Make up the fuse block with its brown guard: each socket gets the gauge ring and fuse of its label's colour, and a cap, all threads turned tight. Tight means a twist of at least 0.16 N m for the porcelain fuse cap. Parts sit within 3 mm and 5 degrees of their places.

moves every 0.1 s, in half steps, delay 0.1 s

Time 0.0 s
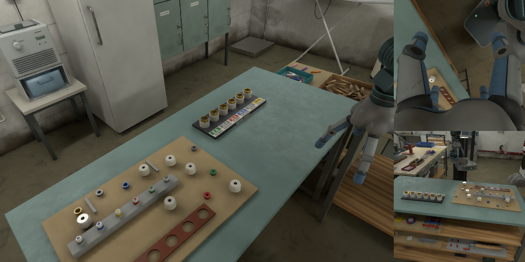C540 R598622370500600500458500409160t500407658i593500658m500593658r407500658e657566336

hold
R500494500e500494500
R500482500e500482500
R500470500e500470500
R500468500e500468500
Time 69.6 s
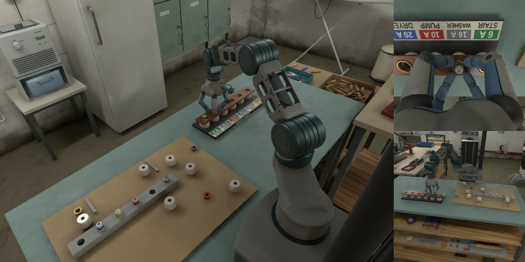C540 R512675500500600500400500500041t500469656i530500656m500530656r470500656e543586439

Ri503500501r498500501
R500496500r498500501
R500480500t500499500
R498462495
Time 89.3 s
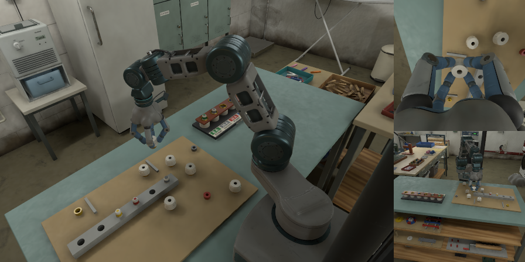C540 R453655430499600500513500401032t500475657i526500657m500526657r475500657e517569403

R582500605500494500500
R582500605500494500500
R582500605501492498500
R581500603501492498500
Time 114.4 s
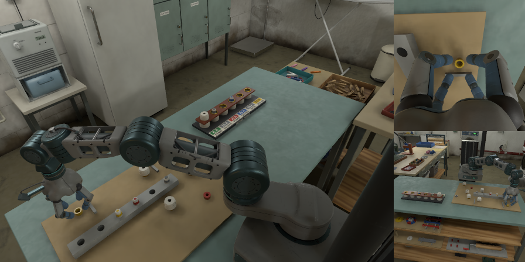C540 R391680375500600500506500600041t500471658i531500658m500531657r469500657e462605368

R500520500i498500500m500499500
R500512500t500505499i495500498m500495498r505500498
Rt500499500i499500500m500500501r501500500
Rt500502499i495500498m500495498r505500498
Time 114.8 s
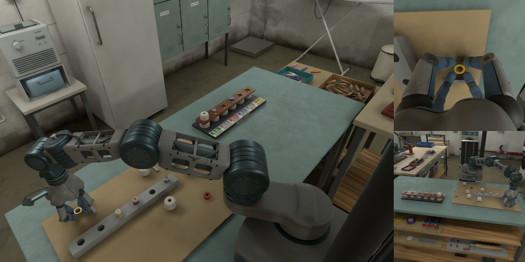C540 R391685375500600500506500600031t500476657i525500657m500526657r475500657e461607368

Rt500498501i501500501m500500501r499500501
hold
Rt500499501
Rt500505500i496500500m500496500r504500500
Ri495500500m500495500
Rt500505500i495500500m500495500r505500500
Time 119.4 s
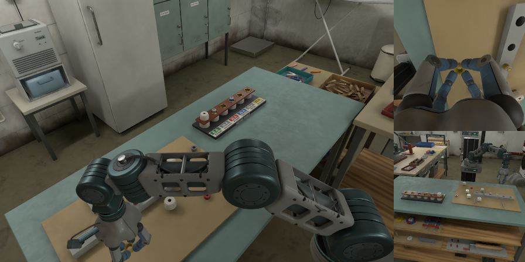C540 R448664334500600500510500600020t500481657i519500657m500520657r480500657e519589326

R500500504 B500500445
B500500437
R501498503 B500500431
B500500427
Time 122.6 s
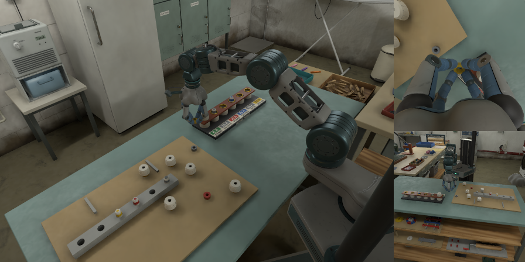C540 R487664466500600500559500581020t500481657i519500657m500520657r480500657e547589425

R498502499500498500500t500506498m498488494r511501495 B526502572
R499500497m498488494r511501495 B528502576
Rm498488494r511501495 B529502576
Rm498488494r511501495 B528502574
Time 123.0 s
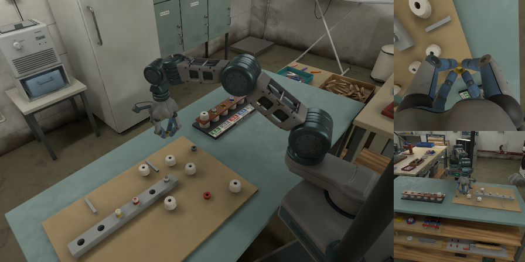C540 R462664448500600500541500591020t500481657i519500657m500520657r480500657e527589418

Rm498488494r511501495 B527502572
Rm498488494r511501495 B525502567
Rm498488494r511501495 B523502560
Rm498488494 B520501551
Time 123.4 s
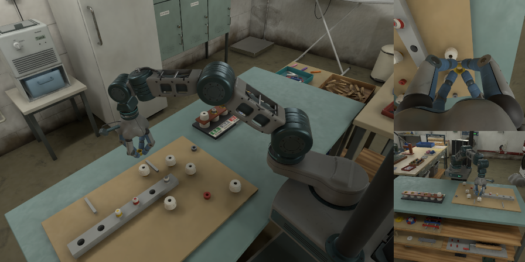C540 R439664422500600500520500598020t500481657i519500657m500520657r480500657e509589407

Rm498488494 B516501542
R501500503m498488494 B512501532
Rm498488494 B507501520
R501500503m498488494 B503500508
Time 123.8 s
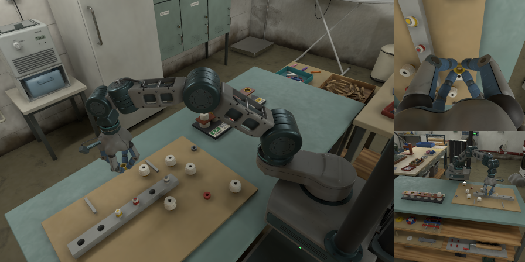C540 R427664404500600500506500600020t500481657i519500657m500520657r480500657e499589399

R502498505500502500500m498488494
Rm498488494
Rm498488494
Rm498488494
Rm498488494
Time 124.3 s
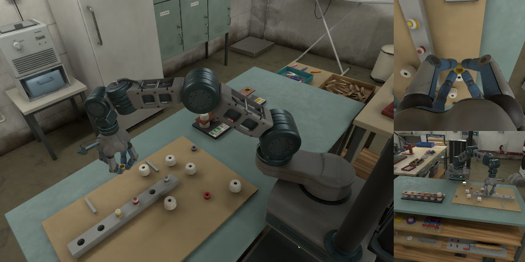C540 R427664404500600500507500600020t500481657i519500657m500520657r480500657e498589399

Rm498488494
Rm498488494
Rm498488494
Rm498488494
Rm498488494
R505492504m498488494
R511478511m498488494
R527470529m498488494
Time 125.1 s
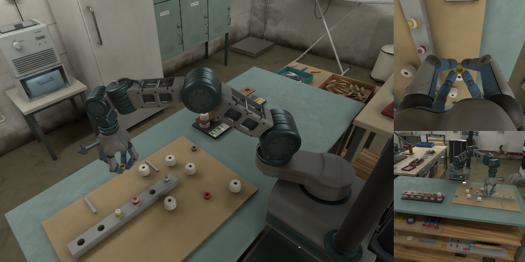C540 R427663404500600500506500600020t500481657i519500657m500520657r480500657e498589399

R548472554m498488494
R568480576m498488494
R582490590m498488494
R590498597i490500496m498488494
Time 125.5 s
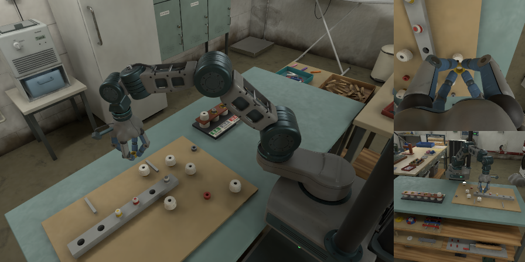C540 R436658414500600500507500600020t500481657i519500657m500520657r480500657e507581405

R593500601m498488494
R593498601m498488494
R592498598m498488494
R590498597m498488494
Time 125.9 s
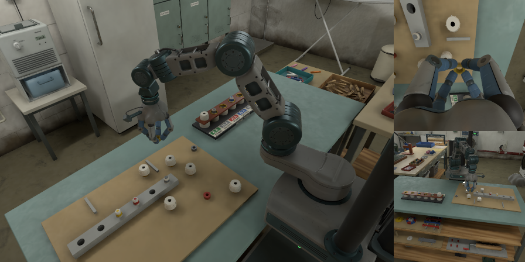C540 R457658437499600500506500600020t500481657i519500657m500520657r480500657e522572415

R591500600m498488494
R591500600m498488494
R591500600m498488494
R591500600m498488494
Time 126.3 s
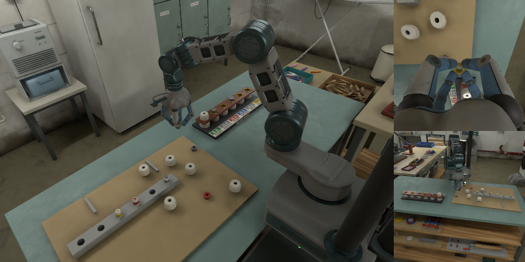C540 R476658457500600500506500600020t500481657i519500657m500520657r480500657e535568424

R591500600m498488494e553498547
R591498600m498488494
R591500600m498488494
R590500597m498488494
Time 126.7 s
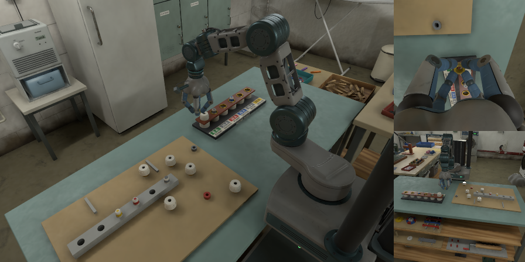C540 R496658478500600500506500600020t500481657i519500657m500520657r480500657e546567434

R589500599i490500495m498488494
R591500600m498488494
R591500600m498488494
R591500600m498488494
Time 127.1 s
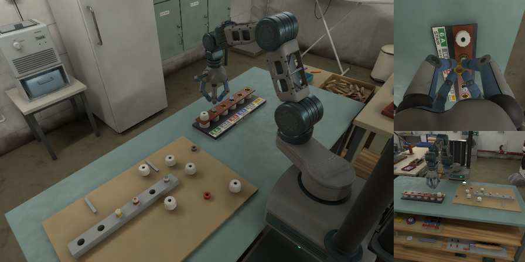C540 R514658499500600499506501600020t500481657i519500657m500520657r480500657e555568443

R592500598m498488494
R592500598m498488494
R591500600m498488494
R589500599m498488494
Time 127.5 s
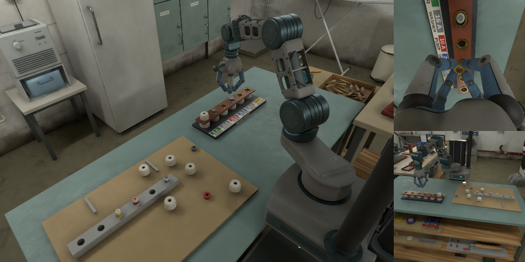C540 R531658517500600499506501600020t500481657i519500657m500520657r480500657e562573455

R588500597t500507497m498488494
R580504588m498488494
R571508578m498488494
R558516562m498488494
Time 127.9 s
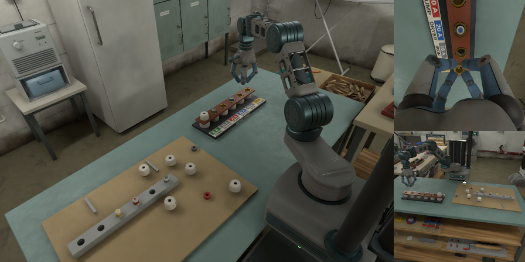C540 R549658536500600499506501600020t500481657i519500657m500520657r480500657e569582468

R541526545m498488494
R524532528m498488494
R508528512m498488494
R501518503m498488494
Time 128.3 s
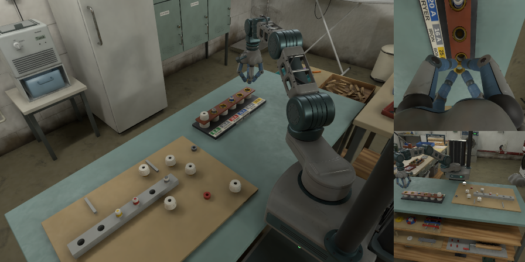C540 R559663546500600499506501600020t500481657i519500657m500520657r480500657e573591476

R498508499m498488494
Rm498488494
R498500499m498488494
Rm498488494
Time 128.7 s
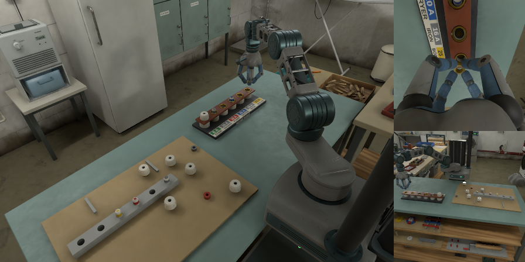C540 R559665547500600500507500600020t500481657i519500657m500520657r480500657e573592477

R500502500m498488494
R495514502m498488494
R490528503m498488494
R493534502m498488494
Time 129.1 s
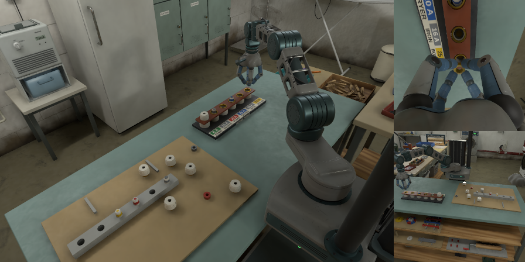C540 R559667547500600500506500600020t500481657i519500657m500520657r480500657e573592477

R498534499m498488494
R500528500m498488494
R500522500m498488494
R500514500m498488494
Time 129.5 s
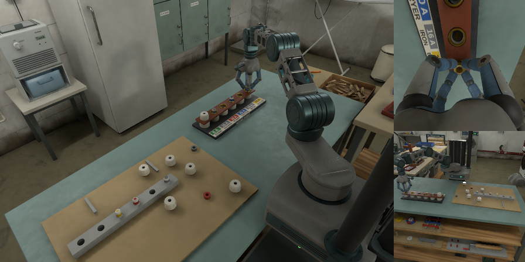C540 R558674547500600500506500600020t500481657i519500657m500520657r480500657e572594478

R500508500m498488494
R500504500m498488494
Rm498488494
Rm498488494
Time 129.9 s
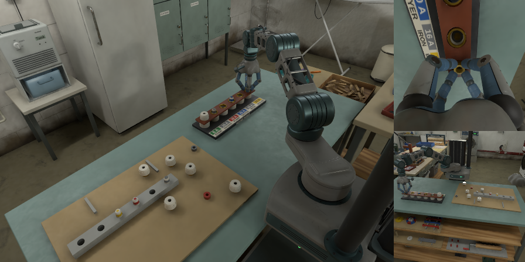C540 R558675547500600500506500600020t500481657i519500657m500520657r480500657e572595478

Rm498488494
Rm498488494
Rt500503498i495500498m499494497r506500497
R500498500t500501500i499500500m500500501r499500500
Rt500498500i502500500m500502500r498500500
Rt500496500i504500500m500504500r496500500
